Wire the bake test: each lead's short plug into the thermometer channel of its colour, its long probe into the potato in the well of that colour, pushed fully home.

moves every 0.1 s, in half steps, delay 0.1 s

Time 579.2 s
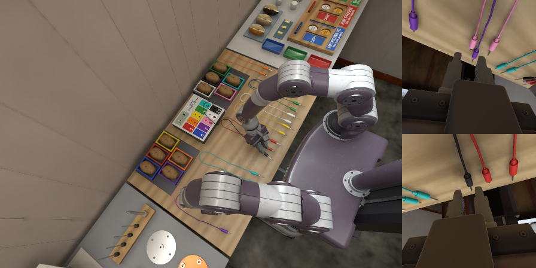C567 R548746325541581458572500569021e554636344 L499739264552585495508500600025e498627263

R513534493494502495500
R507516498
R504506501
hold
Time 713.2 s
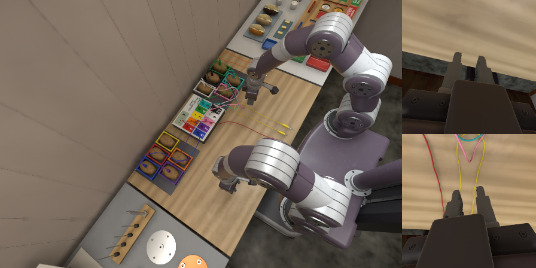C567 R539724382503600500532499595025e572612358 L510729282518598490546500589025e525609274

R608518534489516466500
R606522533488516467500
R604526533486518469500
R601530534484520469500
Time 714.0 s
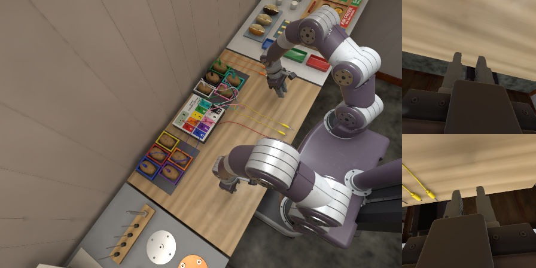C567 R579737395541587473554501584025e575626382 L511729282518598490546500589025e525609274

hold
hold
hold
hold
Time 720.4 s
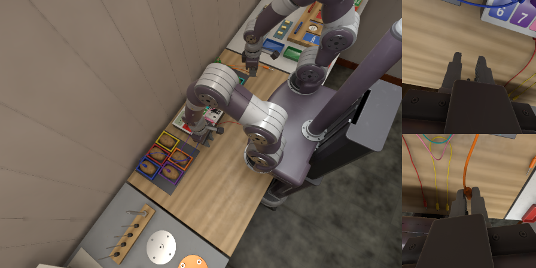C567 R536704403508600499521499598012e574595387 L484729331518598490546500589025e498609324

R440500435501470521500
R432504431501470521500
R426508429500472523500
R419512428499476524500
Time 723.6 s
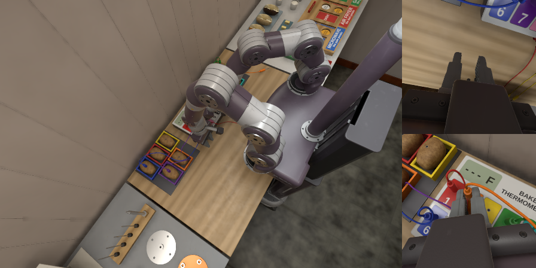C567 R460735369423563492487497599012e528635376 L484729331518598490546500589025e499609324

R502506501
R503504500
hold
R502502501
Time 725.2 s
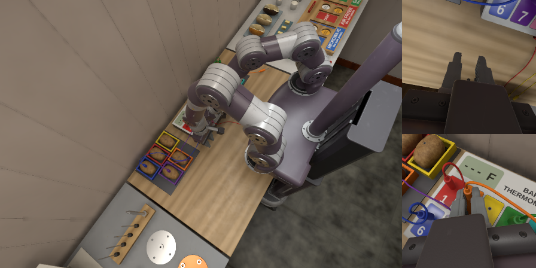C567 R460740369420559491487497599012e525640376 L484729331518598490546500589025e498609324

R504520501
R503504500
R502498501
R502496501
hold
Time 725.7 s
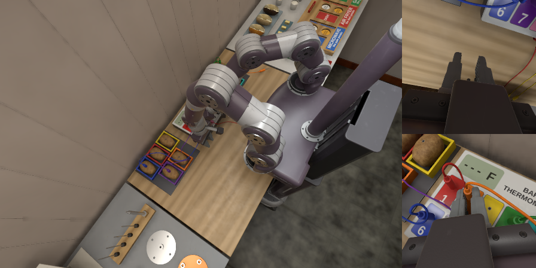C567 R460740369422562491487497599012e526638376 L483729331519598490546500589025e499610323

hold
R503496500502500501514
hold
R504498501500500500500
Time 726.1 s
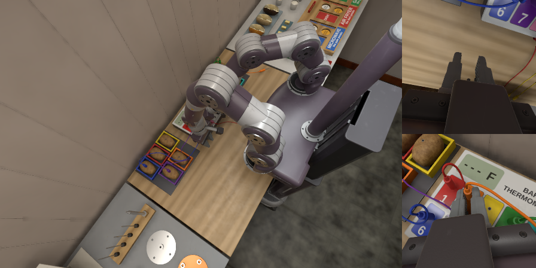C567 R460739369422563491487497599023e526638376 L484729331518598490546500589025e499609323

hold
hold
R509486502502498497500
R521468506507496491500
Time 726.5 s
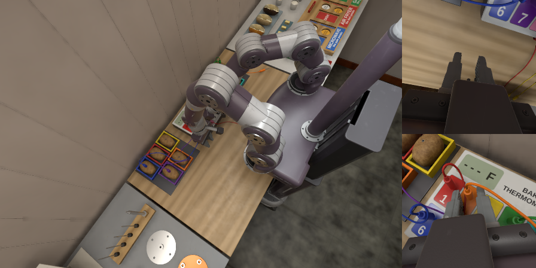C567 R460739369423563491487497599026e526638376 L484729331518598490546500589025e499609323

R540452514514494483500
R555440523516490477500
R568440536517490472500
R577446548516492470500
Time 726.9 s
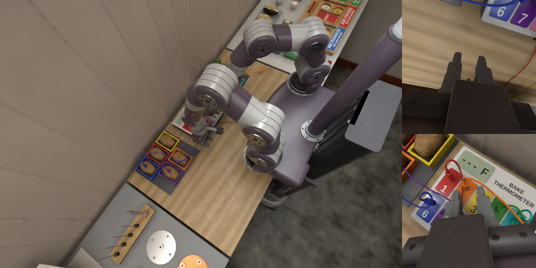C567 R466732371429570493482491598026e534625378 L484729331519598490546500589025e499609323

R581454556516494467500
R583462560516496467500
R586468562513496467500
R586474565510498465500e541456525 Le501500498
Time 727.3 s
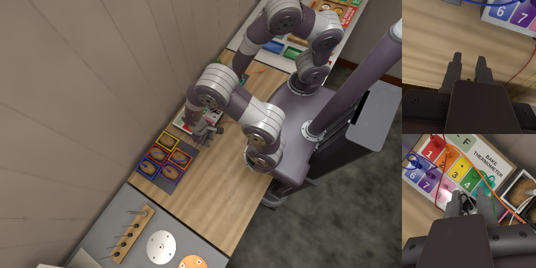C567 R485720383449586500473484595026e548610383 L484729331519598490546500589025e498609324

R587478571507500465500
R587484577504502465500
R585490572504502465500
R579492565509500466500
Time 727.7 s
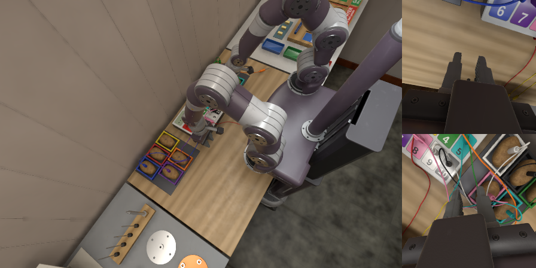C567 R504715398472596504468487594026e557602388 L484729331519598490546500589025e499610323

R571494559514498466500
R566496555517494465500
R562500554516492467500
R560502553514492466500
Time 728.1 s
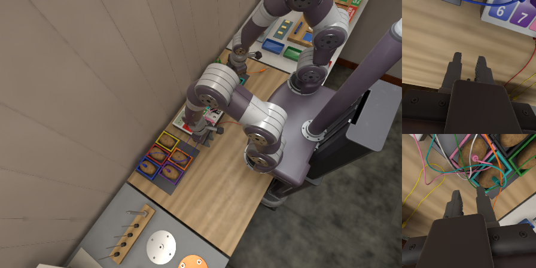C567 R519714411496599512463487592026e560601391 L484729331518598490546500589025e499609323

R560506553513492464500
R560508553512492466500
R562512551510490465500
R560518550508490463500
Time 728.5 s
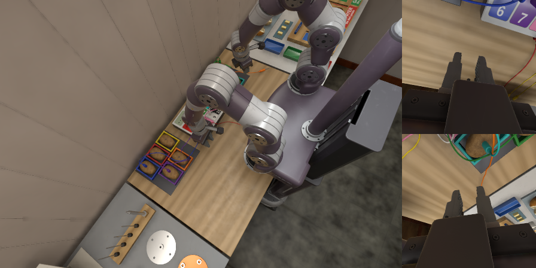C567 R532715422520596521454490588026e556603395 L484729331518598490546500589025e499609323

R549526541508490468500
R535532530505488474500
R522524517504490482500
R511510506
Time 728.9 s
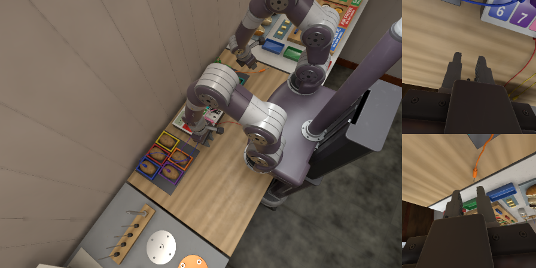C567 R542721431539588527446498584026e548610401 L484729331518598490546500589025e499609323

hold
R501498498500500500500
hold
R502500501e507506498 Le508506496
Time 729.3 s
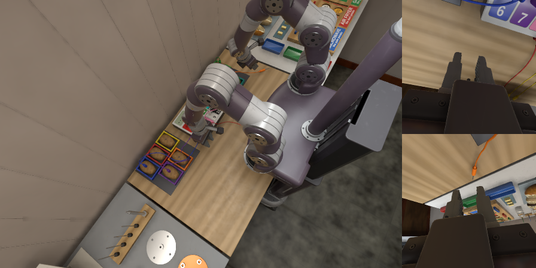C567 R543722432542586529444499583026e546611402 L484729331518598490546500589025e499609323

R514514511501506498500
R535536527504514495500
R546556542506518492500
R552568546505520491500
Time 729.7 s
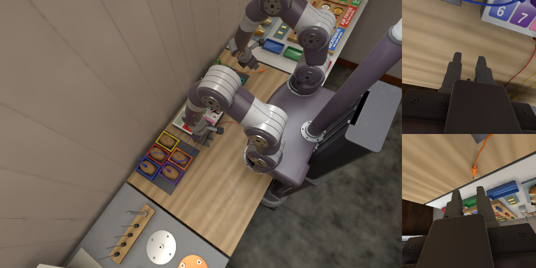C567 R545725434544585528447500585026e545615405 L484729331518598490546500589025e500610323

R551574545505520491500
R546578539506516492500
R536572528506510492500
R523562516505506494500
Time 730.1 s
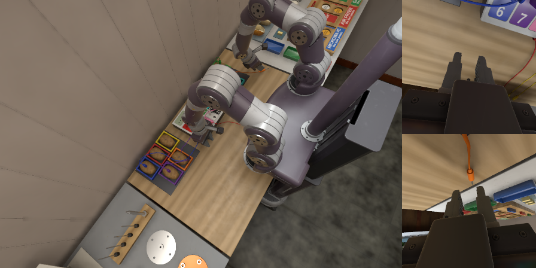C567 R557742445555581523462500592026e540630419 L484729331518598490546500589025e500610323

R512544507502502497500
R504524501
R501510498
R501502498500498500474
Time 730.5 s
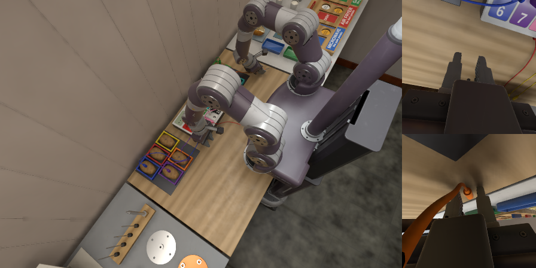C567 R560752448558578522464500593026e538640424 L484729331518598490546500589025e500610323

hold
hold
hold
hold
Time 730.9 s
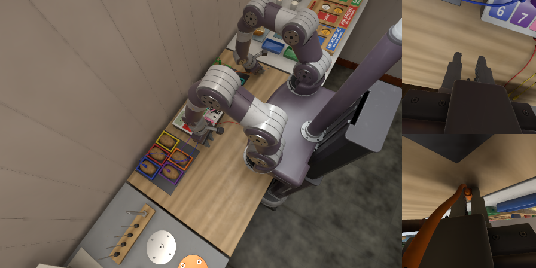C567 R560752447558578523464500593012e537641424 L484729331518598490546500589025e500610323

hold
R495476503501506506500 L503490474500490500500
R485450509501510508500 L504482450500478500500
R477424510501514511500 L504484434500470500500
R469408511500516513500 L504492427500464500500
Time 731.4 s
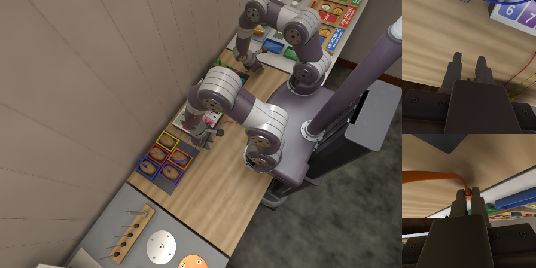C567 R558747449556580521467498594012e540635423 L484727326519598492539500592025e501608319

R461402510499516514500 L504498427500464500500
R459402511499514517500 L503500431497464500500
R458406508498514519500 L504502434497464500500
R461412505498516519500 L504502434499464502500
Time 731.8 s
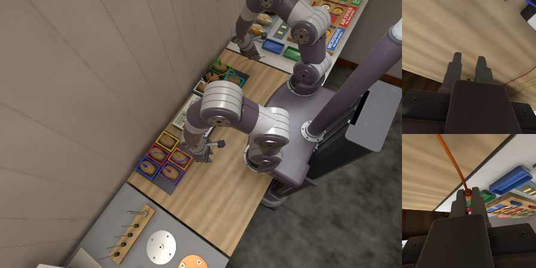C567 R550727451548586516478495597012e548618418 L484727311521598498513499599025e501607308

R466426501497518523500 L505502432497464500500
R474440497493520528500 L505502432497464500500
R477446497494522531500 L505502432498462499500
R475446496494522531500 L503502431498462499500
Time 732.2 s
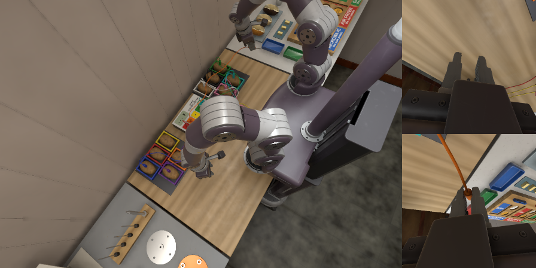C567 R542710451533594508492495600012e557608413 L485727297520598504485499599025e501607299

R475446493494520531500 L503504428497464500500
R475444490495518532500 L504504427497466500500
R471436485501512531500 L503504431497468500500
R468426480506506528500 L503504441499472502500
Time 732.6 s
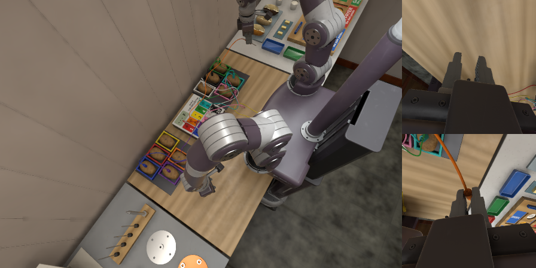C567 R537699450511599500509499600012e566602407 L486728281519598509459499591025e501609288

R461416472513498526500 L503502464499484502500
R457410464518490522500 L503500487
R456412455518488522500 L501500498498500499500
R456414450517486524500
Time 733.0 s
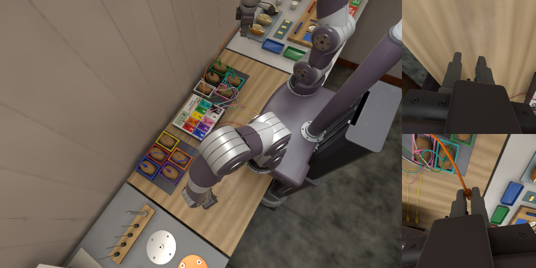C567 R528681444491599510509491599012e576596394 L486729273517598512447499585025e501610283

R457416445514484524500
R456418440514482524500
R455422431511480524500
R455428424507478523500
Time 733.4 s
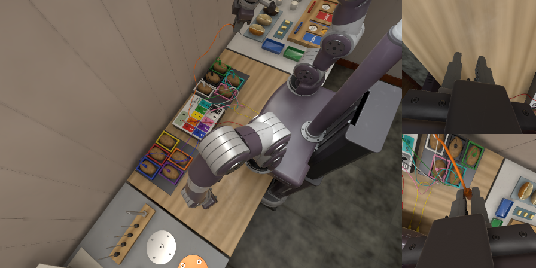C567 R518662431472594521500478598012e589594382 L486729273518598511447500585025e501610283

R456436420504476521500
R456442414502474520500
R455450408499472517500e522492507 Le502500501
R456458404497472513500
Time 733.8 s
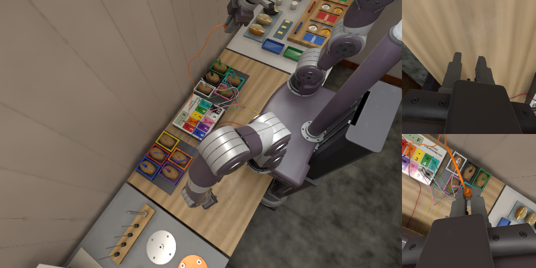C567 R508648414454587519487472595012e598594379 L486729273518598511447500585025e501610283

R456466401497472510500
R454472400495472509500
R452478399492472507500
R451482398491474505500
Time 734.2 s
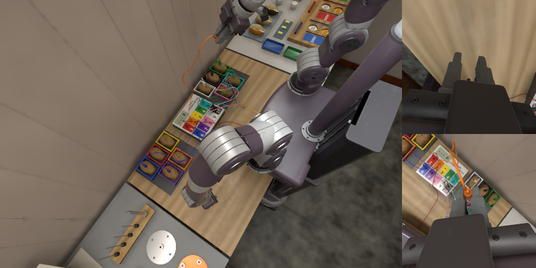C567 R499640392444583508471472591012e598593382 L486729273518598511447500585025e501610283

R451486398493476505500
R448488398493478505500
R446490401492480504500
R444492403493482502500
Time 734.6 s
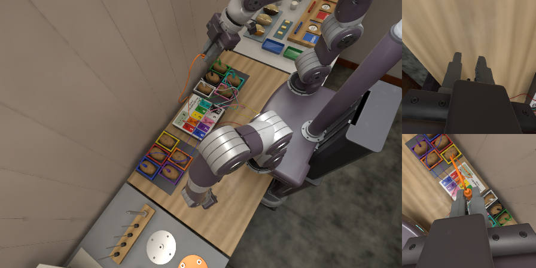C567 R487636370441581494456475586012e589592383 L486729273518598511447500585025e501610283

R440494405493484502500 L502498501
R439496406492488504500
R439500406492490504500
R441506407492490504500
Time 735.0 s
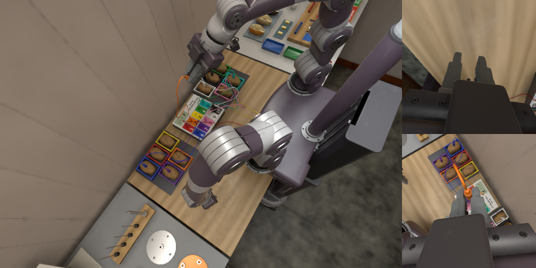C567 R474634349442580484447478582012e573593379 L486729273518598511447500585025e501610283

R445518408492490501500
R451532408493492499500
R461550413495494496500
R472566419496494492500
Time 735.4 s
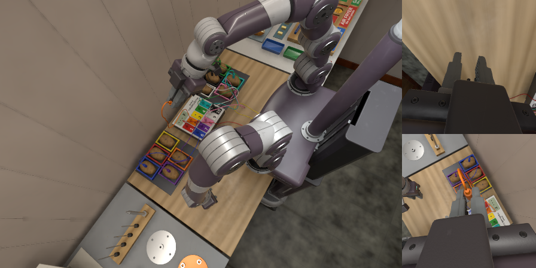C567 R462638329443579476442483580012e557598370 L486729273518598511447500585025e501610283

R486582428500496487500
R497594439502496484500
R504602452504498482500
R509606466505502481500
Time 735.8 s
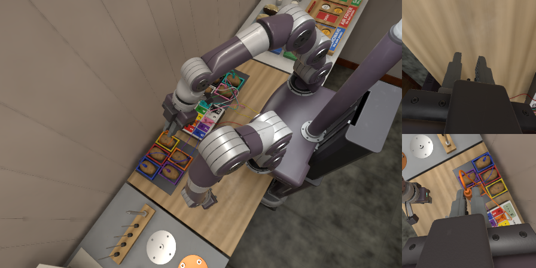C567 R458654313451583474438488578012e546607361 L486729273518598511447500585025e501610283

R512610481505504481500
R514610496505506481500
R514608511504508485500
R513606526502510491500
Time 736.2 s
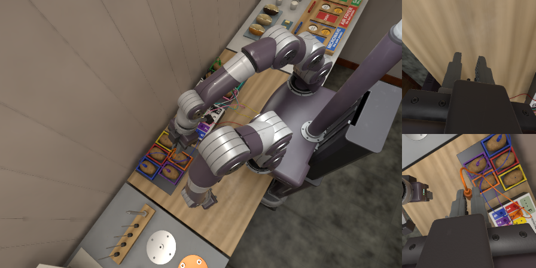C567 R459678308464591478439494579012e539615355 L486729273518598511447500585025e501610283

R509596540498514499500
R505590552495518503500
R497586562493520505500
R488580564492522507500
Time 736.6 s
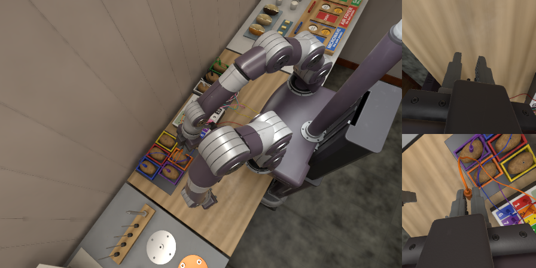C567 R461701315464591481447497585012e536618356 L486729273518598511447500585025e501610283

R471570546493518505500
R462556526496514505500
R473530512
hold
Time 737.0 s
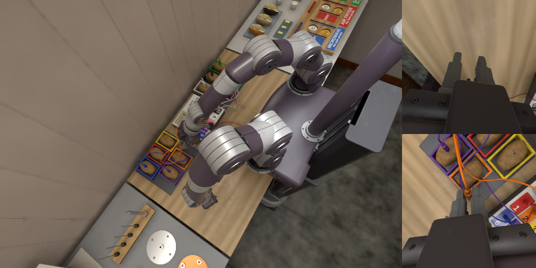C567 R455717325459589482460500591012e530625358 L486729273518598511447500585025e501610283

R502496501499500502500
hold
hold
hold
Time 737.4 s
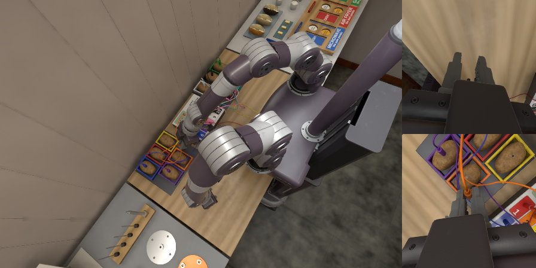C567 R454718326458589482460500592012e529626358 L486729273518598511447500585025e501610283

hold
R489498491497500510500
R474498485493498522500
R466498478491496528500
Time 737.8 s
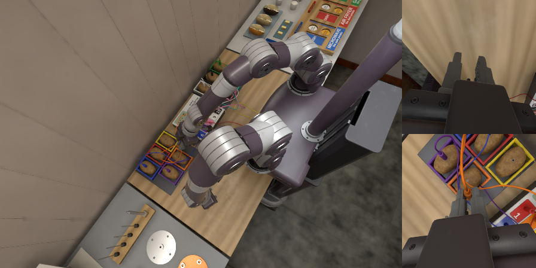C567 R451718324453586480460499592012e529627358 L486729273518598511447500585025e501610283

R466500476489494530500
R476512481489496530500
R489526489489496530500
R498532496491498528500
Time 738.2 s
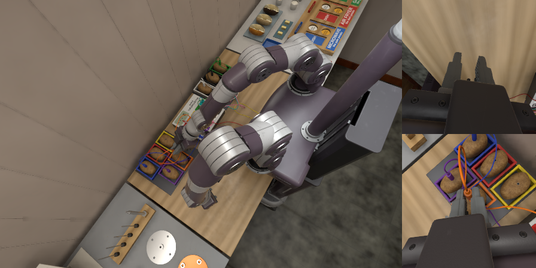C567 R445720320437572472457498590012e528631357 L486729273518598511447500585025e501610283

R504532501493498522500
R509526505494498513500
R509520505498500506500
R508514503
